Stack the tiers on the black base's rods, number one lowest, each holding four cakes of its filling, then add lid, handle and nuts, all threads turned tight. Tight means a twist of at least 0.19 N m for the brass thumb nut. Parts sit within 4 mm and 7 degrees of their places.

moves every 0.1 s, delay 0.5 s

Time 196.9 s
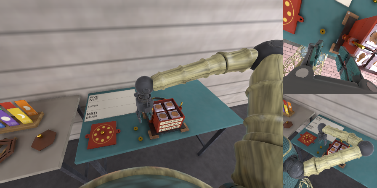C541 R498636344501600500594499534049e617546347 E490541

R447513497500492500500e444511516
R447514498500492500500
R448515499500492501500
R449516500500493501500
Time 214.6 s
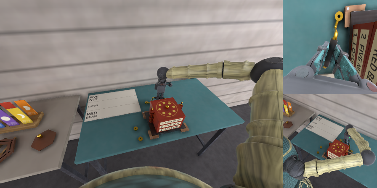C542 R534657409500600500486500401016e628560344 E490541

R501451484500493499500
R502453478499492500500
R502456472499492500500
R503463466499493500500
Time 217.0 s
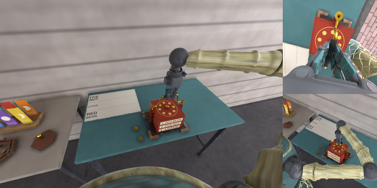C541 R540613366500600499523499403016e650548319 E490541

R500500500
hold
hold
hold
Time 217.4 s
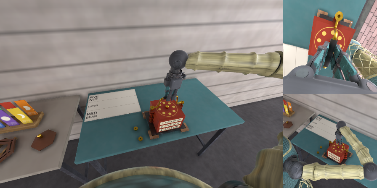C541 R540615367500600499523499403016e650549319 E490541

R499506500
R499512500
R499513500
R500511500501500500524
R500506500
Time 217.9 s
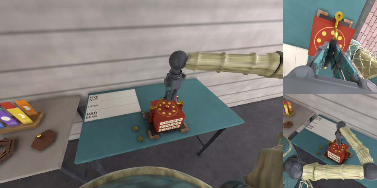C541 R540616367500600499523499403016e650549319 E490541

R499501500500500500500
hold
hold
R500500499
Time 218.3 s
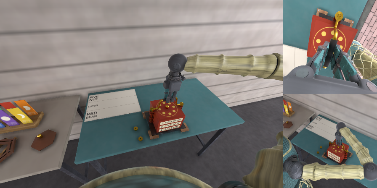C541 R540620367500600499523499403016e650550319 E490541

hold
hold
hold
hold
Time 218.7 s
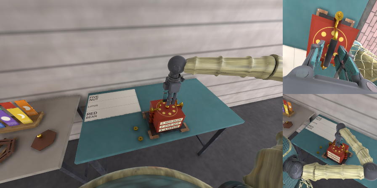C541 R540621367500600500523500403041e650551320 E490541

R499492500500500500504
R499483500
R495469498
R488462496500499500500
R473473491500497500500e482482513
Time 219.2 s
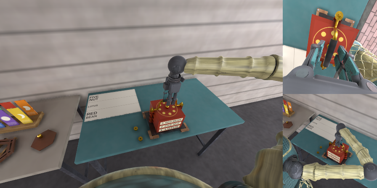C541 R540621367500600500523500403041e650551320 E490541

R458492486500497499500e472484525
R452512484500497499500
R453524485500496500500
R458532485500496501500
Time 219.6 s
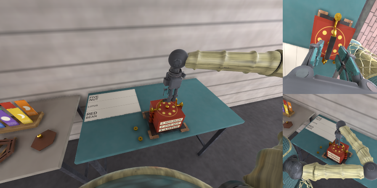C541 R538612366500600500523500403045e649548319 E490541

R461537486500497501500
R463539488500497501500
R465541489500497501500e464513530
R467544489500496501500
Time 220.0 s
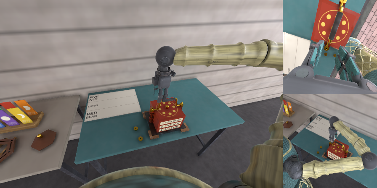C541 R521610360501600500528500404045e639540328 E490541

R470546489500496501500
R473548490500497501500
R476549492500497501500
R482549494500497500500e474528520
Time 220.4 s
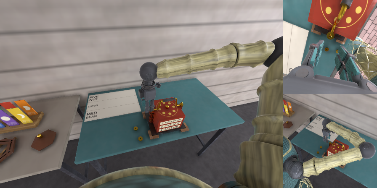C541 R504626355501600500533500405045e623540341 E490541

R488546496500497500500
R494536497
R498523499
R499510500501500501500
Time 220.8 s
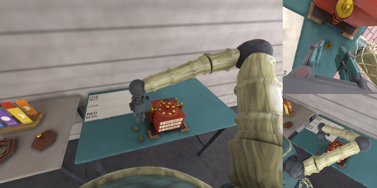C541 R491647350500600500537500407045e607547353 E490541

hold
hold
hold
R501507500500500500495
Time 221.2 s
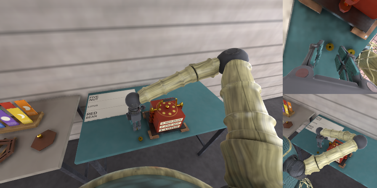C542 R487664348501600499541499409045e597557360 E490541

R502514500
R501516500
R500514500
R500508499
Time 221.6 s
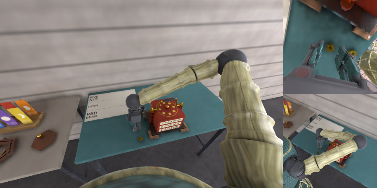C541 R487666349500600500540500409045e596559361 E490541

hold
hold
R500500500500500500461
hold
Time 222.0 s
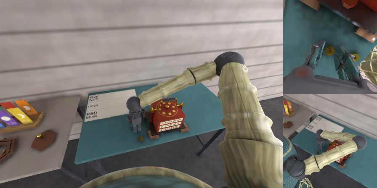C541 R487671349500600500540500409040e596561361 E490541

hold
hold
hold
hold
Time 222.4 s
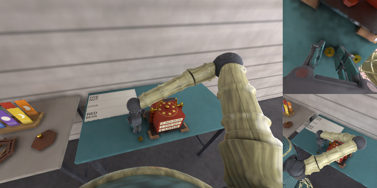C541 R487673349500600500541500409039e595562362 E490541

R500492499
R500484500500499500500
R502474501500494500500e509487494
R504467502500488500500e512484492
R507464503500484500500
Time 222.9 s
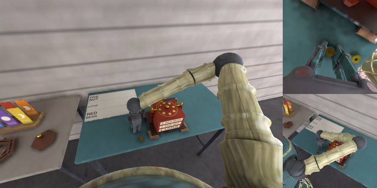C541 R487673349500600500540500409026e595562362 E490541

R509466503500482499500
R510467504500481499500
R512467506500481499500
R514467506499481500500e522489485
